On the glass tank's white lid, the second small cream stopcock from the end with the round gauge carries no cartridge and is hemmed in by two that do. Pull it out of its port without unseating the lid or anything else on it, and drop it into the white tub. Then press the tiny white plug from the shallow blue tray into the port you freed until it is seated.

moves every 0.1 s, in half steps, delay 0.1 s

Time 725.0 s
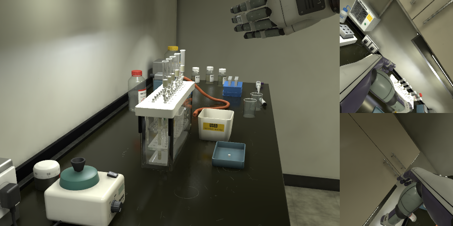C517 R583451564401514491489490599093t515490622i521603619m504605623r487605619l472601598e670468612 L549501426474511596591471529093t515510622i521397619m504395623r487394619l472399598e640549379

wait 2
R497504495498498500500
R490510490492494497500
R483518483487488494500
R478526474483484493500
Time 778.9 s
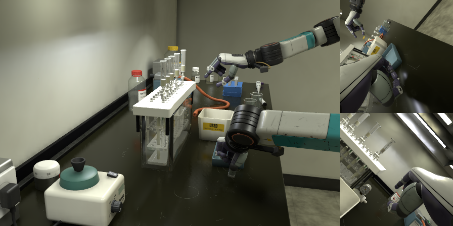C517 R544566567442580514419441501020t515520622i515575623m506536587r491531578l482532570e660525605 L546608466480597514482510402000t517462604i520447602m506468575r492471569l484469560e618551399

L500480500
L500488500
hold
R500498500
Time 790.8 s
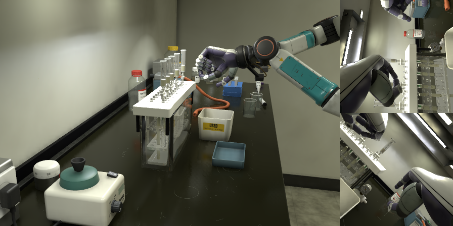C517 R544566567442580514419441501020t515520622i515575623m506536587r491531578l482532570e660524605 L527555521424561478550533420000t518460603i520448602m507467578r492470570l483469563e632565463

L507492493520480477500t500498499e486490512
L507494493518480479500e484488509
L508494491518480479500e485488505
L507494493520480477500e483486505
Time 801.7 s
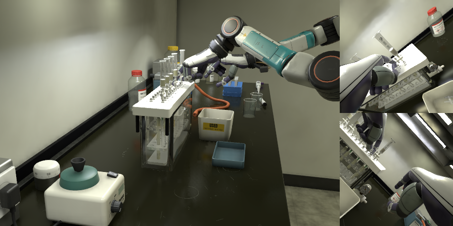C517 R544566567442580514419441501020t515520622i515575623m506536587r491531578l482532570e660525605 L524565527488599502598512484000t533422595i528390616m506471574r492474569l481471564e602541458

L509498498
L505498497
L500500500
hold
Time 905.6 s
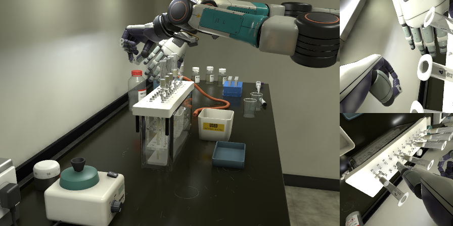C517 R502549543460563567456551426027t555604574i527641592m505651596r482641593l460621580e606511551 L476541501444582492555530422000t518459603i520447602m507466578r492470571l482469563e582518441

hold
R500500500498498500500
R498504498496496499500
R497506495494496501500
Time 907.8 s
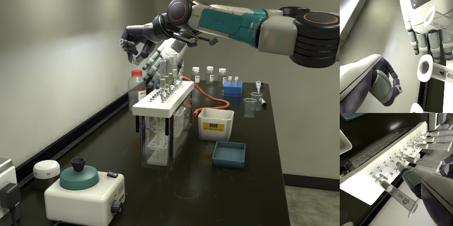C517 R500554541455567560461545420027t555604574i527641592m505651596r482641593l460621580e606515552 L476541501444583492555530422000t518459603i520447602m507466578r492470571l482469563e582518441

R506498503504504501500
R506498503504504499500
R508496503502504498500
R506496501502504500500
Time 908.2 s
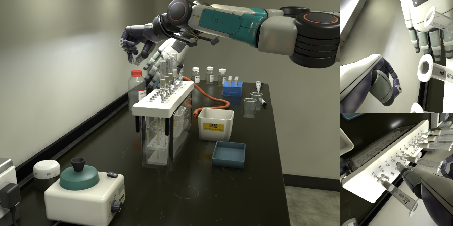C517 R501554542457565563459548422027t555604574i527641592m505651596r482641593l460621580e606514553 L476541501444583492555530422000t518459603i520447602m507466578r492470571l482469563e582518441

R506498503
R506496501502502500500
L502498500
L498500498
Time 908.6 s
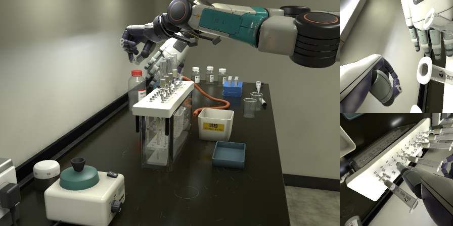C517 R503553543459564564457548424027t555604574i527641592m505651596r482641593l460621580e607514554 L476541502444582492555530422000t518459603i520447602m507466578r492470571l482469563e582518441

hold
hold
hold
L502498500
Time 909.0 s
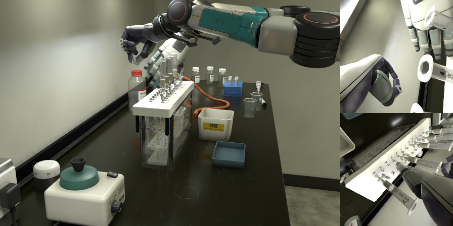C517 R502553542459564565457549424027t555604574i527641592m505651596r482641593l460621580e606514554 L476541501444583492555530422000t518459603i520447602m507466578r492470571l482469563e582518441

R502500502 L502498502
R500498502498498500500
R498494502
R498488500
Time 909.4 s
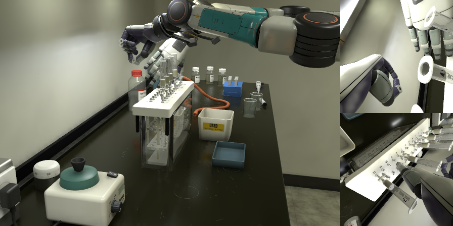C517 R502553543458565564458548423027t555604574i527641592m505651596r482641593l460621580e606514554 L476541502444583492555530422000t518459603i520447602m507466578r492470571l482469563e582518441

R500484500t499501500
R502486500t500501500
R502490502
Rt501499500
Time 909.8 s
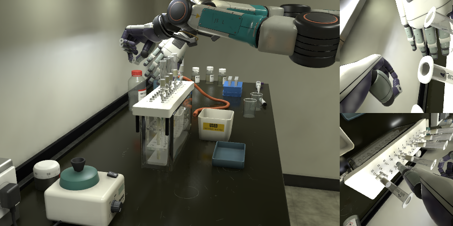C517 R502551543458565564458548423027t556604574i527641592m505651596r482641593l460621580e606513553 L476541502444582492555530422000t518459603i520447602m507466578r492470571l482469563e582518441

Rt496501500
Rt499500500
Rt493503500
R500502500t502500500
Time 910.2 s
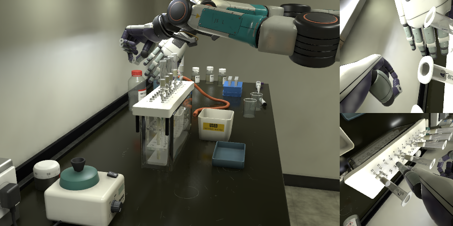C517 R501550543458565564458548423027t556603574i527641592m505651596r482641593l460621580e606512553 L476541502444583492555530422000t518459603i520447602m507466578r492470571l482469563e582518441

R500508498t498501500
R500512498
R502512500t500499500
R502508500502502500500t501499500
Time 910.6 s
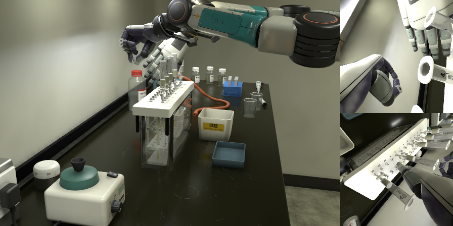C517 R501552543458565564458548423026t554605574i527641592m505651596r482641593l460621580e606513553 L476541502444583492555530422000t518459603i520447602m507466578r492470571l482469563e582518441

R504502501
R506498499502502498500
R506498503502502498500 L500500500
R503498507502504498500 L500500502
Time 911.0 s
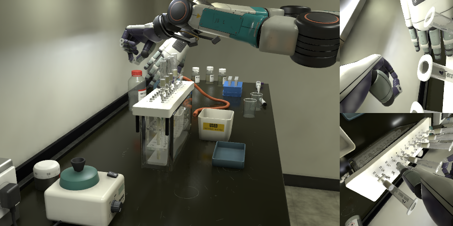C517 R502553542460564565457550425027t555604574i527641592m505651596r482641593l460621580e606514553 L476541501444582492555530422000t518459603i520447602m507466578r492470571l482469563e582518441

R505496507504504499500
R506496503505504497500
R506496503503504496500
R506496501502504498500t503499500
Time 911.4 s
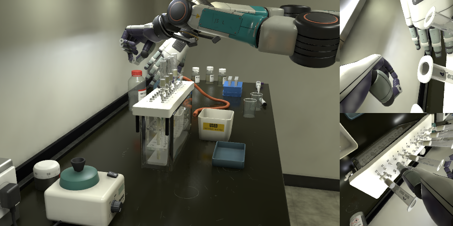C517 R503553544463563568455552427027t555604574i527641592m505651596r482641593l460621580e606513552 L476541502444583492555530422000t518459603i520447602m507466578r492470571l482469563e582518441

R506496501504502499500
R506496501502502498500t500500501
Rt496502500
Rt498501500
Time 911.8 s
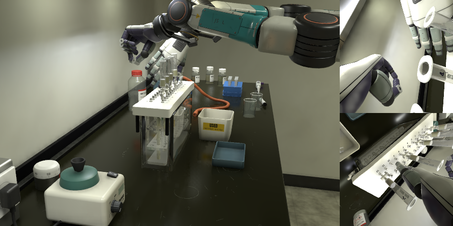C517 R504552545465562570455554429028t557603574i527641592m505651596r482641593l460621580e606512552 L476541502444583492555530422000t518459603i520447602m507466578r492470571l482469563e582518441

R500498500502500500500
hold
R502498500500500500500
R502498500
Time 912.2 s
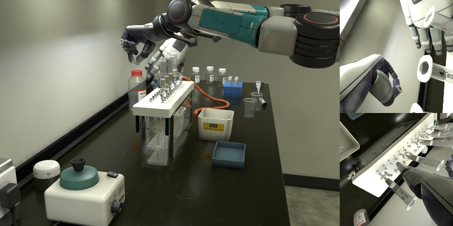C517 R504552545465561571454555430027t555604574i527641592m505651596r482641593l460621580e606512551 L476541501444583492555530422000t518459603i520447602m507466578r492470571l482469563e582518441

R502498500
R502496500500502498500
R504496503502504498500
R506496503502504500500
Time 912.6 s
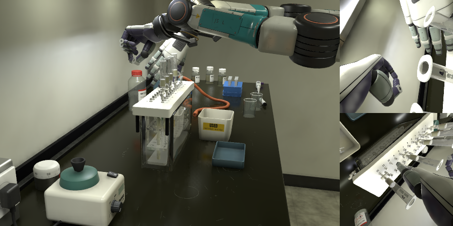C517 R504552545466562571454555430027t555604574i527641592m505651596r482641593l460621580e606512551 L476541501444583492555530422000t518459603i520447602m507466578r492470571l482469563e582518441

R508498503502506500500e501490504 Le500500498
R508498503502506498500
R508496501502504498500
R508496501502504498500
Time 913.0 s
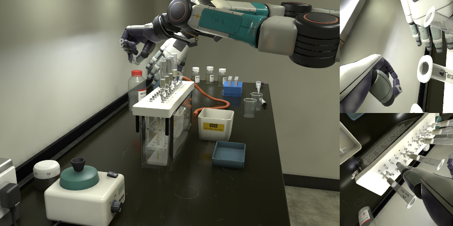C517 R505551546469560574452557433027t555604574i527641592m505651596r482641593l460621580e606511551 L476541501444582492555530422000t518459603i520447602m507466578r492470571l482469563e582518441

R508498503502504500500
R506496501500504500500 L502498500
L498500498
R498496498
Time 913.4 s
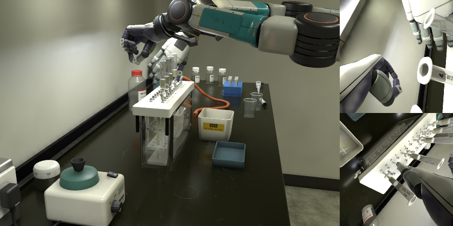C517 R507551546472560575450557435027t555604574i527641592m505651596r482641593l460621580e606510552 L476541502444582492555530422000t518459603i520447602m507466578r492470571l482469563e582518441

R498492500
R500486500502502500500
R500484502
R499484506504504499500
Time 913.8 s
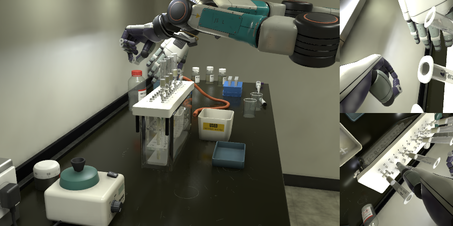C517 R506549546472559576450558436027t555604574i527641592m505651596r482641593l460621580e606509550 L476541502444583492555530422000t518459603i520447602m507466578r492470571l482469563e582518441

R501488506504506499500
R502494502
hold
hold
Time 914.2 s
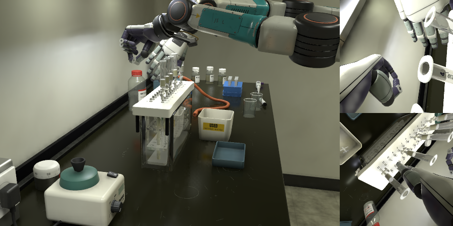C517 R506547547475558577448560439027t555604574i527641592m505651596r482641593l460621580e605508547 L476541502444583492555530422000t518459603i520447602m507466578r492470571l482469563e582518441

hold
R506502501498512502500 L506496503498502502500
R510506502495524503500 L511494508495504503500
R512512500493528503500 L514490511495506507500
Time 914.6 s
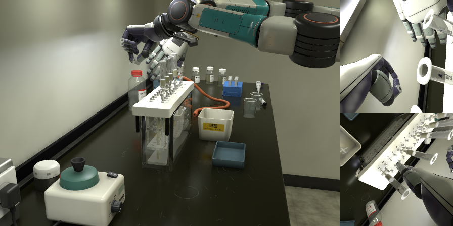C517 R507548547479559578444558441027t555604574i527641592m505651596r482641593l460621580e605508547 L477540502443582491554529421000t518459603i520447602m507466578r492470571l482469563e582518441

R511514498493526503500 L516488511492508509500
R509512496496518501500 L516488513492508509500
R507510497500510500500 L517488517492510509500
R504506499500506500500 L519492520490510508500
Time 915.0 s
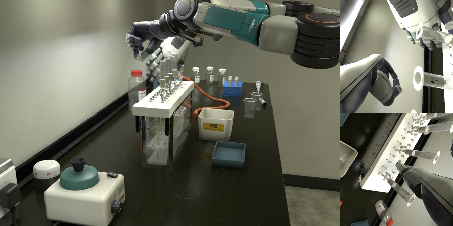C517 R509551547492562578434555449027t555604574i527641592m505651596r482641593l460621580e605510545 L480538505438578490548528417000t518459603i520447602m507466578r492470571l482469563e582518438

R504504499 L517494517490510508500
L517492517492510509500
R506500501 L512496521495510507500
R506500501 L510500524495510505500
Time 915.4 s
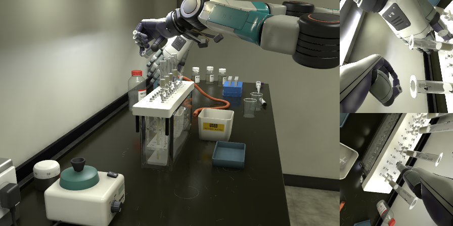C517 R510551547493562578433555450027t555604574i527641592m505651596r482641593l460621580e605510544 L483537509432573490539525412000t518459603i520447602m507466578r492470571l482469563e582518436

R508498501500500498500 L508502524495510505500
R508498499 L507500520495508505500
R507498497 L507502516495506505500
R506498499498500498500 L506502513495506505500
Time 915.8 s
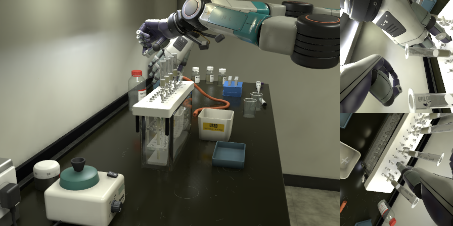C517 R511552547493562578434556450027t555604574i527641592m505651596r482641593l460621580e605510547 L484537514429570492532523408000t518459603i520447602m507466578r492470571l482469563e582518438

R506498499 L506500511497506504500
R504498499 L506500509497506504500
R504498499 L505500507
L503500505
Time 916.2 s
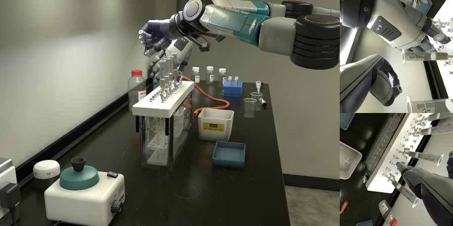C517 R512551547494562578434556450027t555604574i527641592m505651596r482641593l460621580e605510548 L485537517426567493528521406000t518459603i520447602m507466578r492470571l482469563e582519438

L502498502500502500500
hold
hold
hold
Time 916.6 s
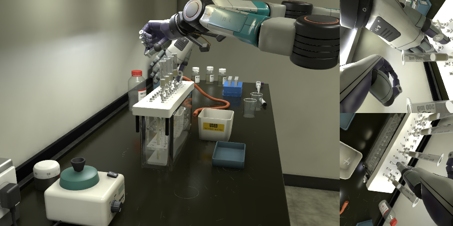C517 R513551547494562578434556450027t555604574i527641592m505651596r482641593l460621580e605510548 L485537517426567494527521406000t518459603i520447602m507466578r492470571l482469563e582519439

hold
L506484489501492504500
L512470478502484509500
L520468469502482509500
L524472468502480509500
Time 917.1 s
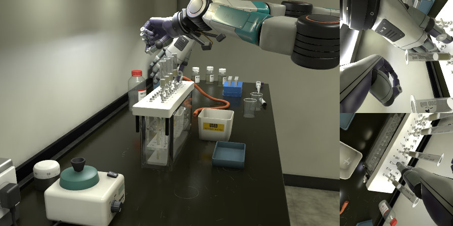C517 R512551547494562578434556450027t555604574i527641592m505651596r482641593l460621580e605510548 L486534515425565490532523408000t518459603i520447602m507466578r492470571l482469563e582518435

L524478470503480507500
L521482473503482507500
L518486479501486506500
L515490484499490504500
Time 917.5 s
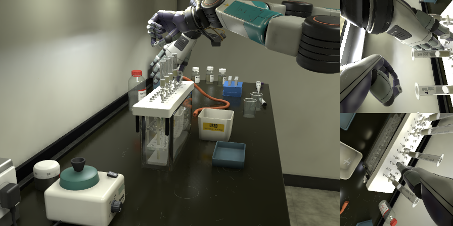C517 R513551547494562578434556450027t555604574i527641592m505651596r482641593l460621580e605510548 L491529508423561481543527414000t518459603i520447602m507466578r492470571l482469563e582519428

L510494492
L505496497500498500500
hold
hold
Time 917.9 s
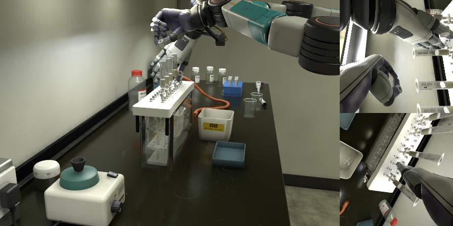C517 R513551547494562578434556450027t555604574i527641592m505651596r482641593l460621580e606510548 L493528506423560477546528416000t518459603i520447602m507466578r492470571l482469563e582519426

hold
hold
L500496498
hold
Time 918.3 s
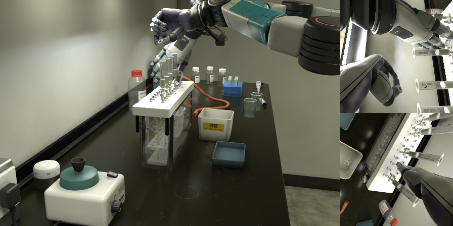C517 R513551547494562578434556450027t555604574i527641592m505651596r482641593l460621580e606510548 L493528506423560477546528416000t518459603i520447602m507466578r492470571l482469563e582519427

L500498498
L502498500
hold
hold
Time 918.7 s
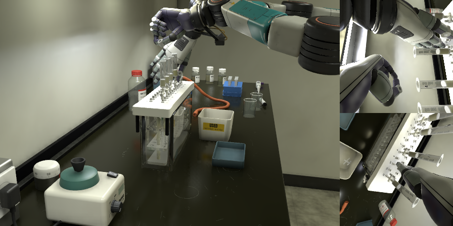C517 R513551547494562578434556450027t555604574i527641592m505651596r482641593l460621580e605510548 L493528505423560477547528416000t518459603i520447602m507466578r492470571l482469563e582519426

R498496502
R493494503500498500500
R489490502502490500500
R486488499502482498500
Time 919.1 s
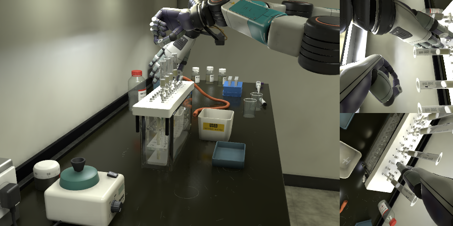C517 R511551547493562578435557449027t555604574i527641592m505651596r482641593l460621580e605510547 L493528505423560477547528416000t518459603i520447602m507466578r492470571l482469563e582519426

R484488497502476498500
R485494495502474500500
R487500495502478500500
R492504497500482498500
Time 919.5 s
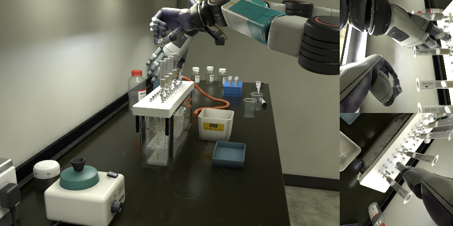C517 R507549546480561577445558440027t555604574i527641592m505651596r482641593l460621580e605509547 L493528505423560477546528416000t518459603i520447602m507466578r492470571l482469563e582519426

R497506495
R503504496500496498500
R502504500 L500498500
R499504504 L500500502
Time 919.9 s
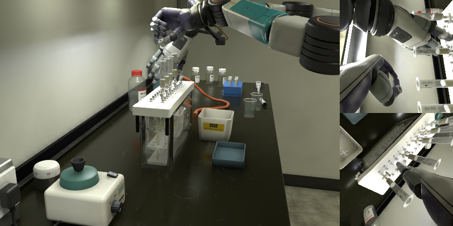C517 R506551545475561575451559436027t555604574i527641592m505651596r482641593l460621580e605511546 L493528505423560477547528416000t518459603i520447602m507466578r492470571l482469563e583519426

hold
hold
hold
hold
R504498499500502500500
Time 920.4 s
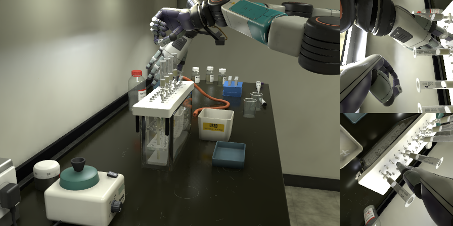C517 R506551546475561575451559436027t555604574i527641592m505651596r482641593l460621580e605511546 L493528505423560477546528416000t518459603i520447602m507466578r492470571l482469563e582519427

R506498499500504500500
R506498501500504500500 L500498498
R506498503
R505498505498502498500
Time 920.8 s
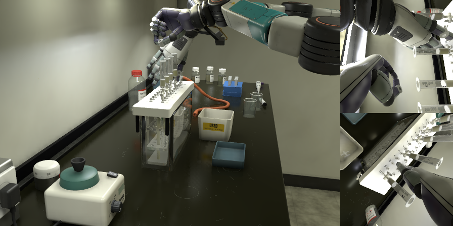C517 R507551546477561576449559437027t555604574i527641592m505651596r482641593l460621580e605511547 L493528505423560477547528416000t518459603i520447602m507466578r492470571l482469563e582519426

hold
R504498501500502498500
hold
R502498500500502500500
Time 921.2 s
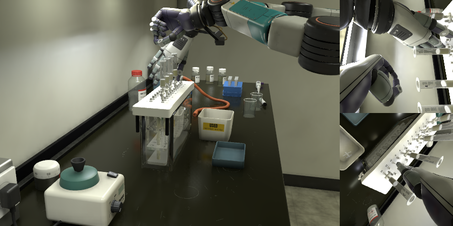C517 R508551547479562576449560438027t555604574i527641592m505651596r482641593l460621580e605510547 L493528505423560477547528416000t518459603i520447602m507466578r492470571l482469563e582519426

hold
hold
R504500499500504500500
R508500499500508500500
